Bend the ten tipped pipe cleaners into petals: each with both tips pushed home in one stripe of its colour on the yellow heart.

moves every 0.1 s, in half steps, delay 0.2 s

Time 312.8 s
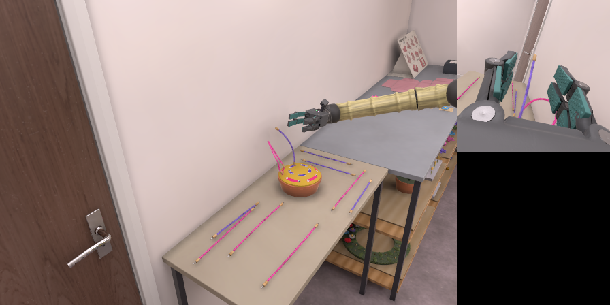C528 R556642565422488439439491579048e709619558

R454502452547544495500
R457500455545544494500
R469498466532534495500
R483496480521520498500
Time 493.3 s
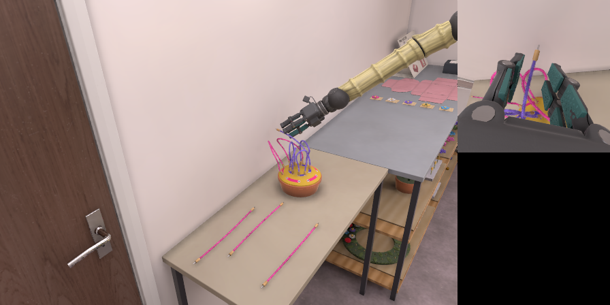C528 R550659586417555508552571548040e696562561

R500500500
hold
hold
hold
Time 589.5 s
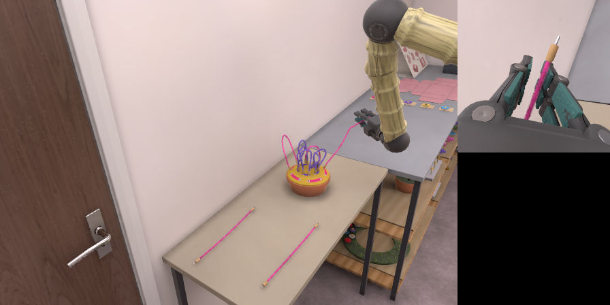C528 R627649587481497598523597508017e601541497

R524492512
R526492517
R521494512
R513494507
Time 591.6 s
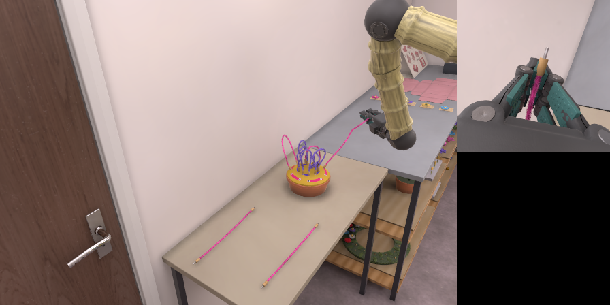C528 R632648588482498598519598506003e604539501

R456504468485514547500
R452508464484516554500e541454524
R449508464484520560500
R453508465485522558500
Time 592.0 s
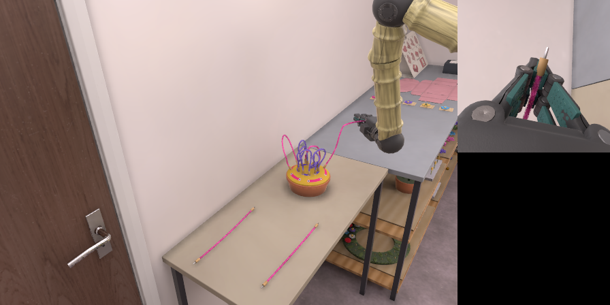C528 R622650581494504600483598495003e611529504

R456510465488522555500
R456512465492522557500
R459514462494526558500
R463514464495526557500
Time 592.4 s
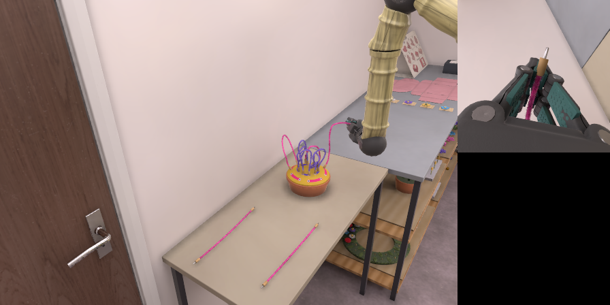C528 R612652573508512599441581494003e618525510

R464516465496526555500
R464518462499528555500
R463520458501530557500
R463522455503532557500
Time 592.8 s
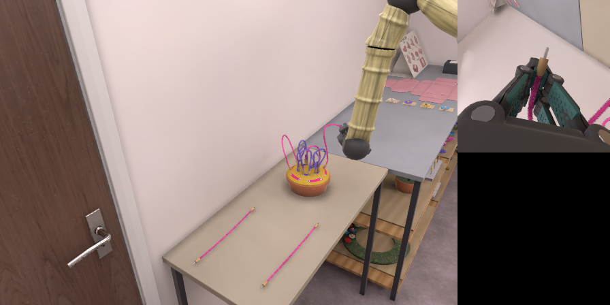C528 R603656565521521595413548509003e622528516

R464524454505534555500e502536524
R467524454508534552500
R468526455509534551500
R467528451512536551500
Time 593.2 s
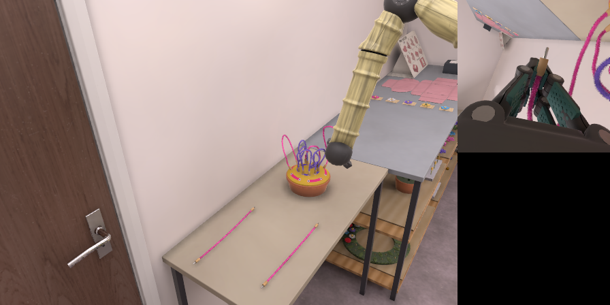C528 R595661555535529589406507534003e622535520

R465530449513536549500
R471532458513536547500
R481536468513534541500
R497544489512528534500
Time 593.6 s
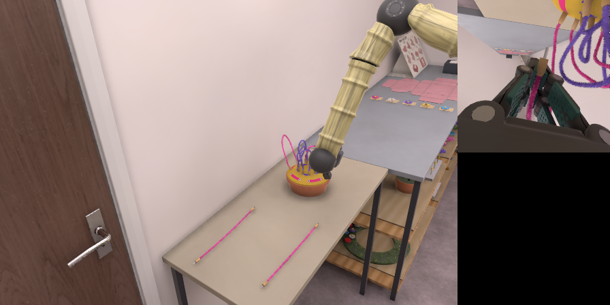C528 R588668545547535581424470557003e619544522

R510548510509520525500
R517546525507512515500
R520540531503506508500
R519528527
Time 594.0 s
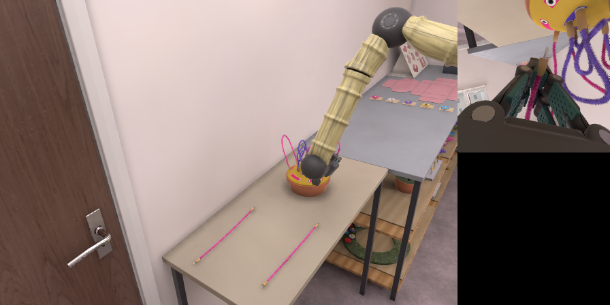C528 R589678545553539575442451566003e618553525

R513518518
R506508508
hold
hold
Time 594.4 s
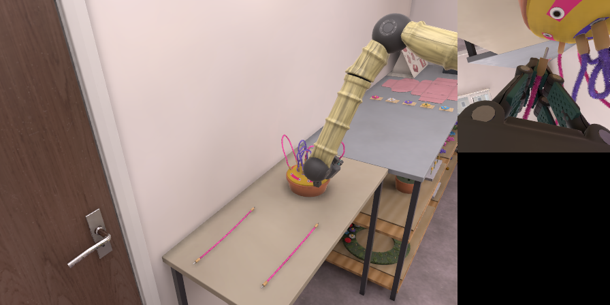C528 R592682550553540575443451566003e620556527

hold
R500506500501502499500
R500510500
R500510500503500500500
R500506500503500500500
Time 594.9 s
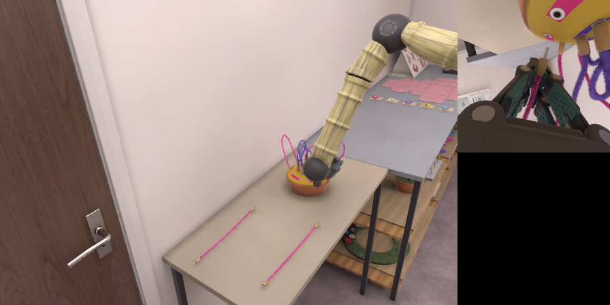C528 R592683550554539575444451566003e619558527

R500504500
R499504501
R496508501
R496510501
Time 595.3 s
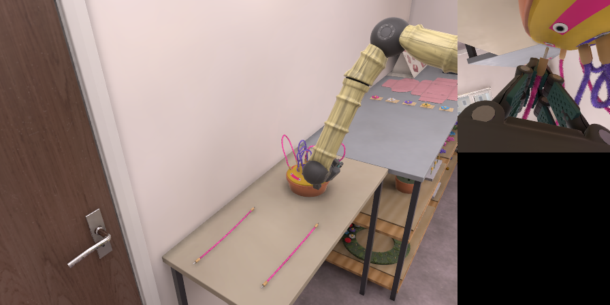C528 R592685550554538575444450566003e618559526

R493510501
R492514503501502499500
hold
hold
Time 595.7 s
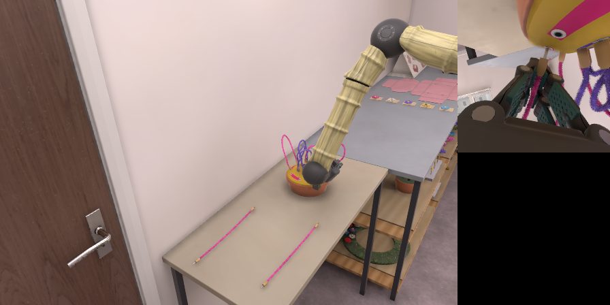C528 R592685550554538575444449566003e618560526

R496506501500500497500
R501498499
R503494497
R503492497500500500500
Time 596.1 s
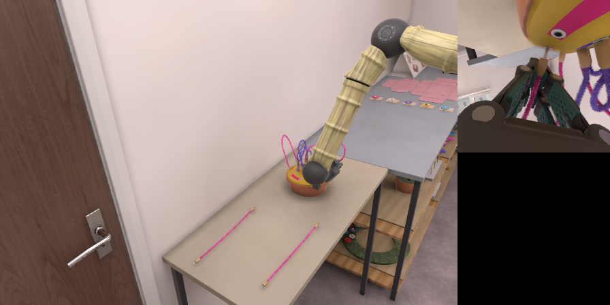C528 R592685550554538575444450566003e618559526

R501494496
R499498496
R496502499
R496504501
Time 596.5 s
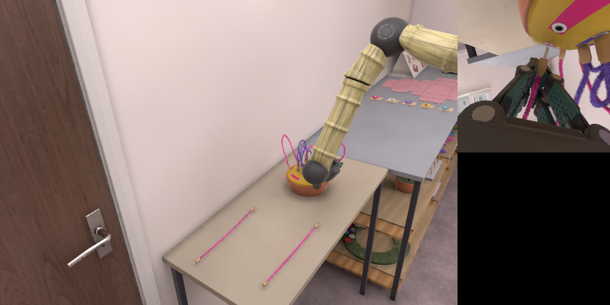C528 R592684550554538575444450566003e618559526

R497506500
R496508501
R494510503
R493514504501502499500
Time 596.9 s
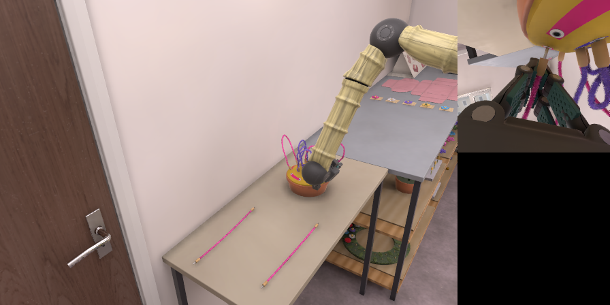C528 R591685550554538575444450566003e618560526

hold
R493514504
hold
hold
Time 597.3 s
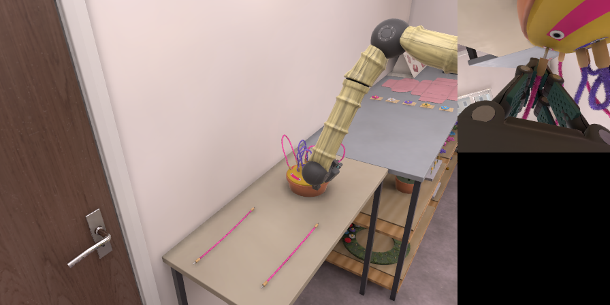C528 R591685550554539575444449566003e618560526

R497506503
R501500499500500497500
R503496497
R504494499500500500500
R504494501
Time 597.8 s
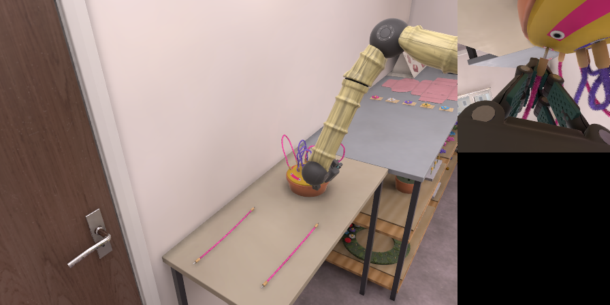C528 R591685550554538575444450566003e618559526

R506498506
R503502506
R497504503
R496506501
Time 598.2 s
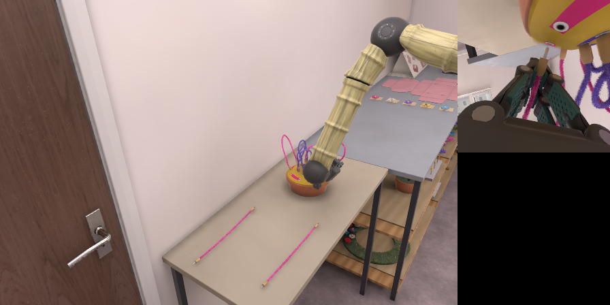C528 R592685551554538575444450566003e619559527

R496508501
R496510501501500499500
R494510503
R496510501
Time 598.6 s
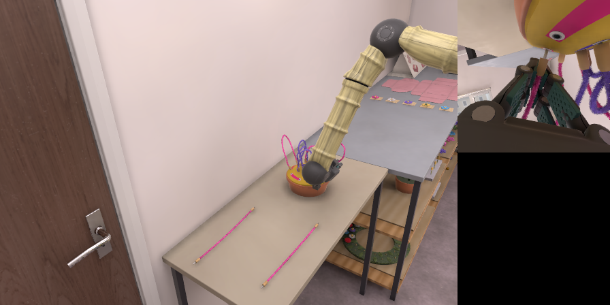C528 R592686551554538575444450566003e618560526

hold
hold
R494514503501502496500
R490520504503504494500
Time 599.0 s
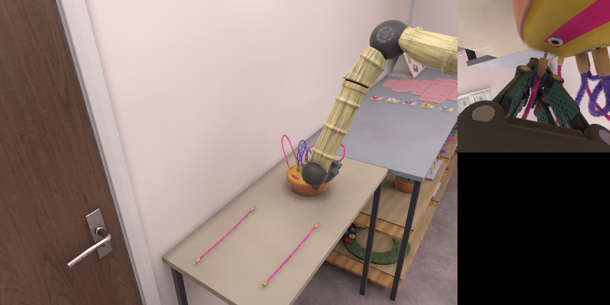C528 R591686551554538575444449566003e618561526

R487524507
R486528509503502497500
R490522507
hold
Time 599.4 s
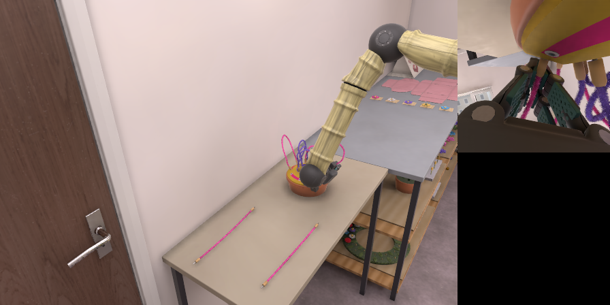C528 R591688551555537575444449566003e616563526

hold
R496510504501502496500
R501502501501502496528
R501500501
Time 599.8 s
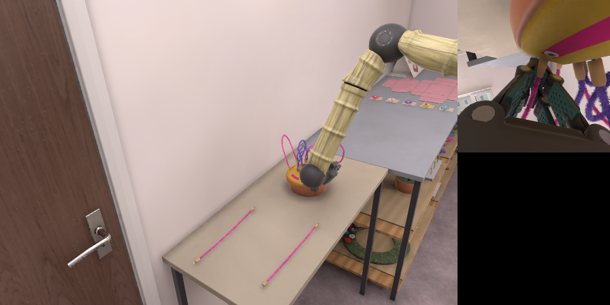C528 R591688551555536575444449566003e616563525

hold
hold
R504498499
R504500496
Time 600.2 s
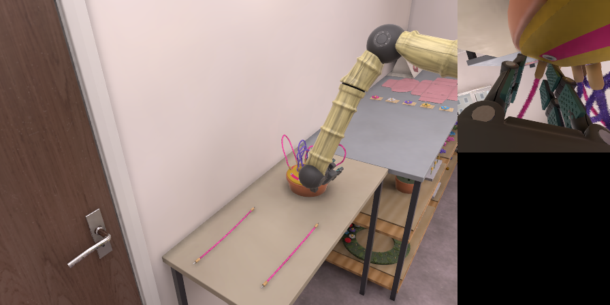C528 R590688551556535575444449566034e616563525

R501498493
hold
hold
R500500497
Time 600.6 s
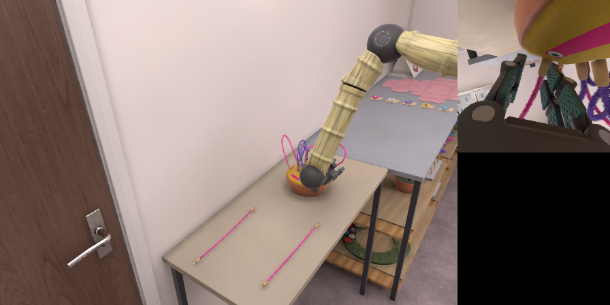C528 R591687551556535575444449566034e616563525

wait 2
R500500500
R497498494
R488492483
R481484471
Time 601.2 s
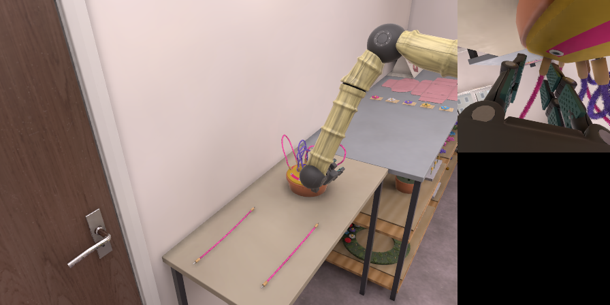C528 R591687550556535575444450566034e616563525

R474480461
R467474457497500500500
R460466455493500501500
R450456457484498504506
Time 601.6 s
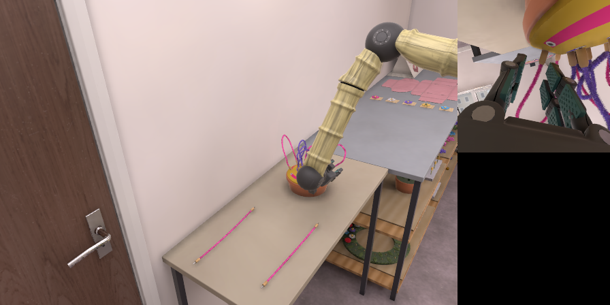C528 R585683542556536575444450566034e612560521

R444450462477496506500e517460505
R437442472469492509500
R429436481459490510500
R425430485455490512500
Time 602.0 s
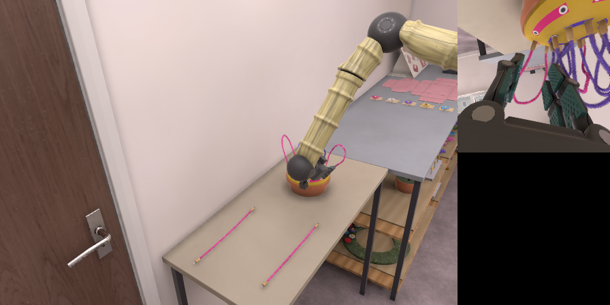C528 R573672534551551569444459572040e616551521

R425432485458488512500
R425436485459486513500
R423436484459486516500
R423448484461486517500
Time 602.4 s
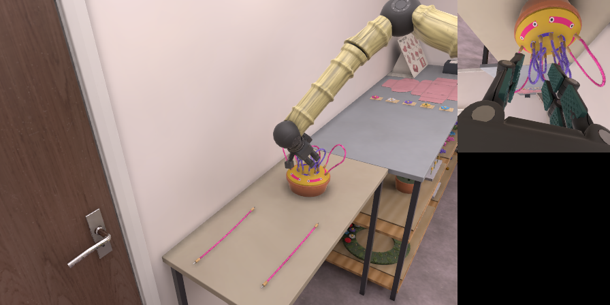C528 R556657530540575553440478577040e625542527

R425468485465486516500
R425498485469486514500
R421528484470488513500
R418548484475488512500
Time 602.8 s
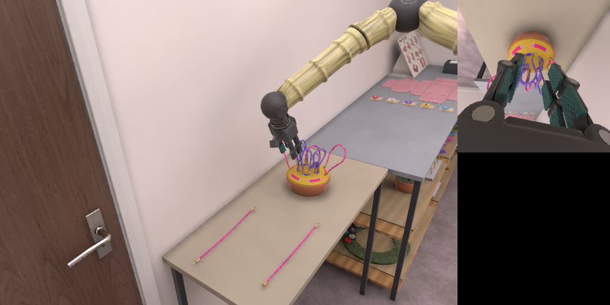C528 R539650527525591534433491574040e629544531

R421556484479488513500
R423562484479490513500
R422564482478490514500
R425568485479488516500
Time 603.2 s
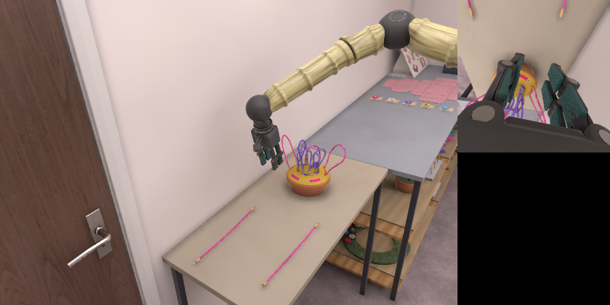C528 R521661524515597518428498569040e622558530

R435570487480488514500
R448574488483490514500
R462586491485492513500
R477588495489494511500
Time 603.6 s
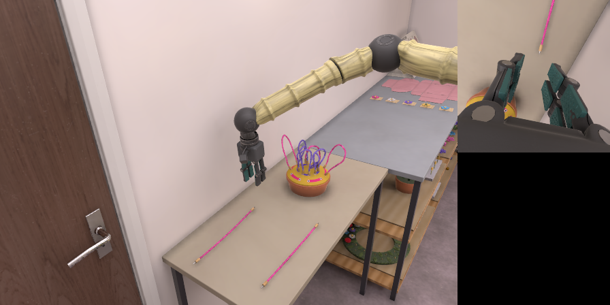C528 R507676521504600504423500563040e616575527

R491582497493496507500
R499564499
R501544499
R500524500
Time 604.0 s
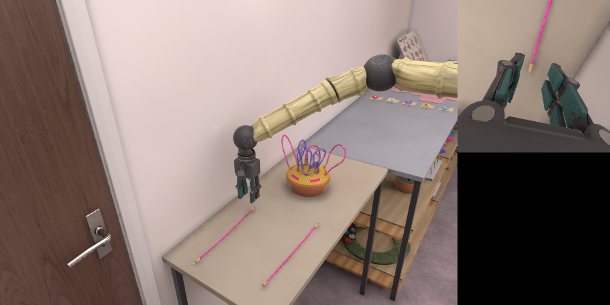C528 R504694520500600498420501561040e614588526

R500510500
hold
hold
R500514494499498501489
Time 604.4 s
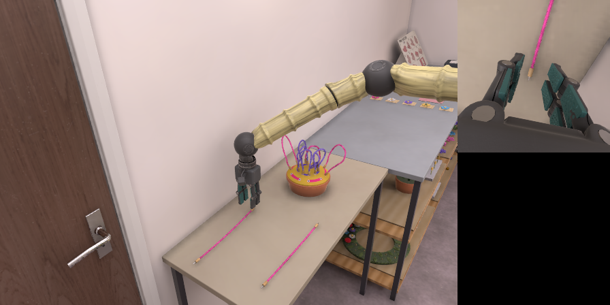C528 R504696520499600498421500561040e614590525

R499528493500494503479
R499538493501494501500
R499538493500496500500
R499534496
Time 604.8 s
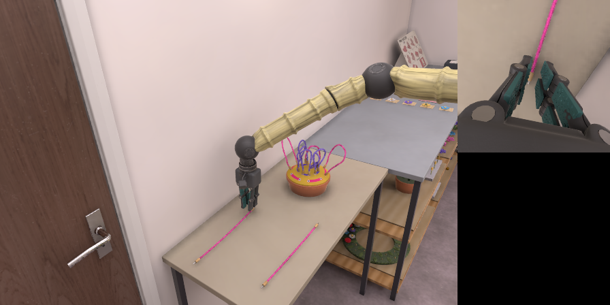C528 R503701519498600498419499558019e613593525

R499526499500498500500
R501518499
R500508500
R500510500
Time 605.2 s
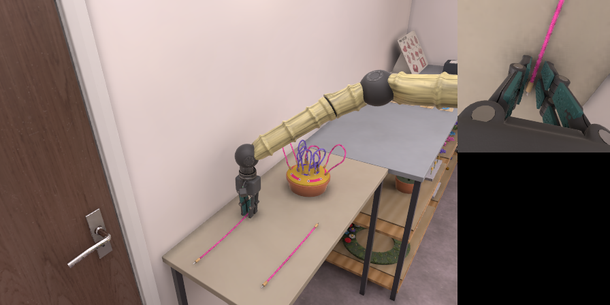C528 R503707518499600498418500557019e612597523

hold
R501508501499500501491
R501508501499500501491
R499508501500500503483
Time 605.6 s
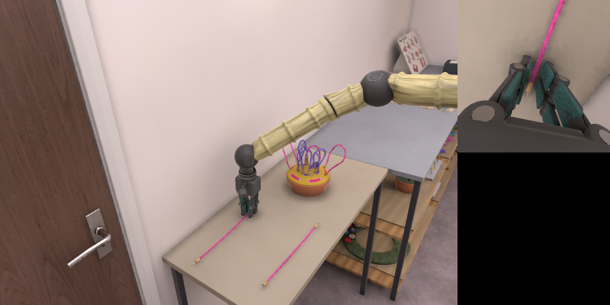C528 R503707518499600498418500557010e612598523

R499508501
hold
hold
hold
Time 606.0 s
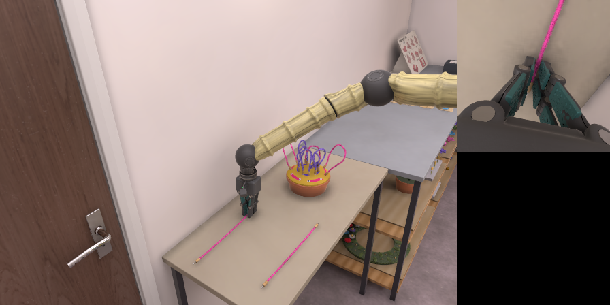C528 R503707518498600499418499557010e612597523

hold
hold
hold
hold
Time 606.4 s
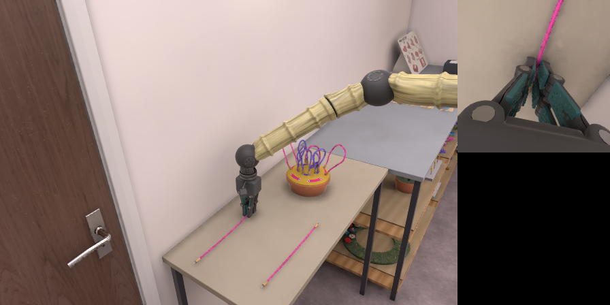C528 R503707518498600499418499557007e612597523

hold
R501492501509500514500
R504476504520502528500
R510462504526502536500
R510456501529500542500
R507462499529500542500
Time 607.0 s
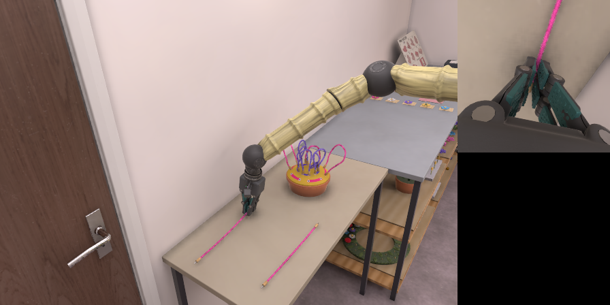C528 R504703519480597512421477556007e618586529

R507472499526500536500e509436503
R506476500523500534500
R506474503524502535500
R506474503524502538500
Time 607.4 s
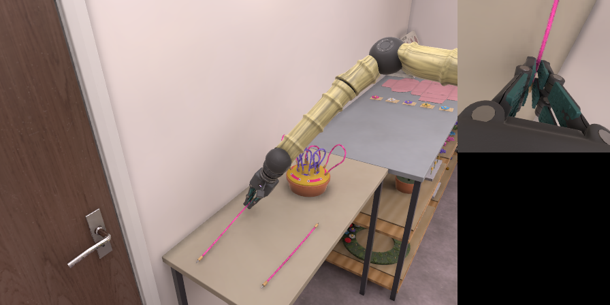C528 R506696519454583531432445548007e621573532

R504472501525504541500
R506468503523508548500
R510460504522512555500
R525450503512518559500
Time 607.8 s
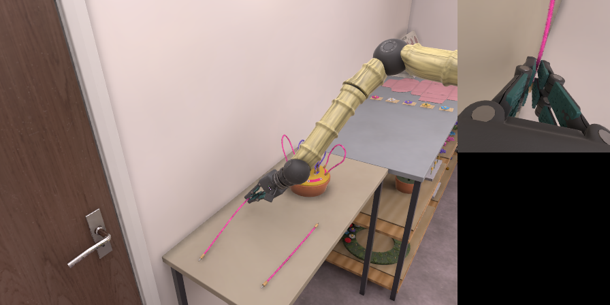C528 R507689519433559546454419537007e627579537

R541444501499522561500
R557440499489520560500
R569438501485518555500
R578436501481518554500
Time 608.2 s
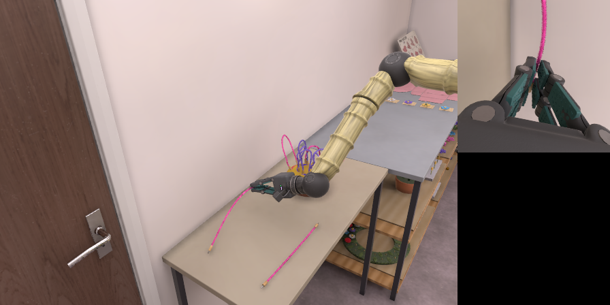C528 R516678518422527557498408540007e638592544

R581436498479516553500
R583448498481512551500e571550527
R588464499479510550500e570552523
R593490499481510545500e564554518
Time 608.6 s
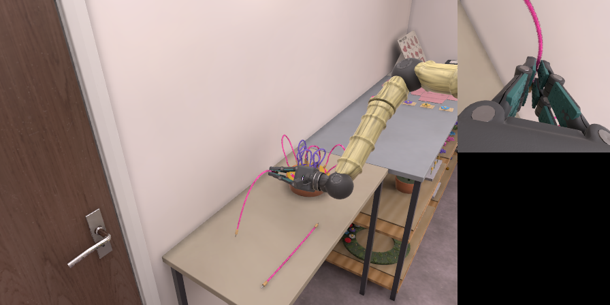C528 R534664517422506562536422552007e654600551

R595512498483508537500e561558512
R590532496486506526500e554552508
R585544499489506517500e548546505
R569550509494506509500
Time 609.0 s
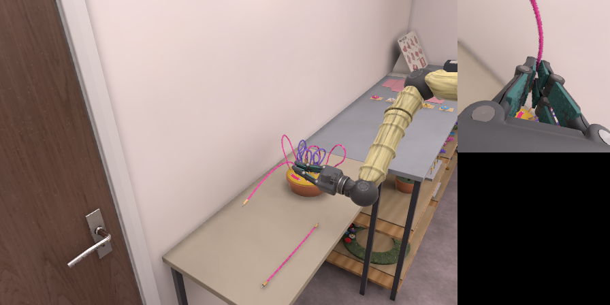C528 R556667515425493566558445560007e667611555

R550556521497506503500
R522554532
R495544540500504500500
R483530537
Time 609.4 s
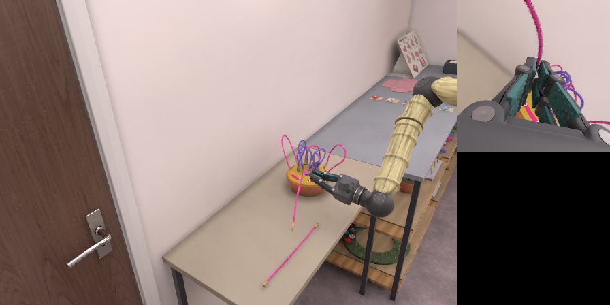C528 R565678520428492568562448559007e675617555

R482518527
R487508513
hold
hold
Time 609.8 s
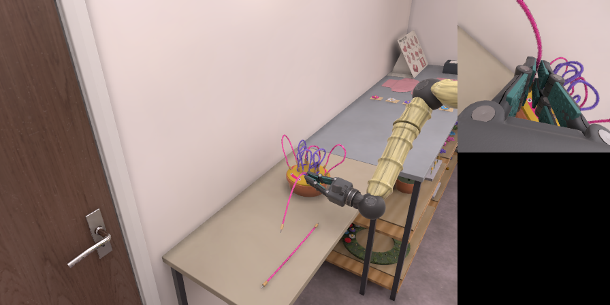C528 R562682525428492569562448558007e674618554

R500498500
hold
hold
hold
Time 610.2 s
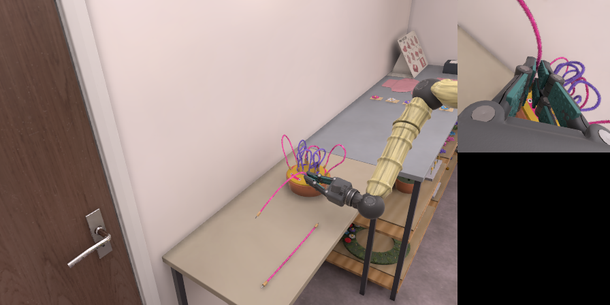C528 R562682525428492569562447558007e674618554

hold
hold
hold
R483502517
